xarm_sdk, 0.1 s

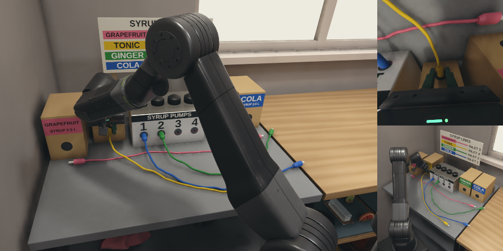R 558 463 58, 46 10 -88, -21 98 0, 25. Camera -270 242 575, 86 -5 -51, -3 -100 5
arm.set_servo_cartesian([558.1, 463.3, 58.1, -179.9, 27.9, -167.9])
arm.set_gripper_position(196)

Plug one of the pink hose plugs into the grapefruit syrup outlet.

arm.set_servo_cartesian([553.8, 462.4, 61.8, -179.9, 27.9, -168.0])
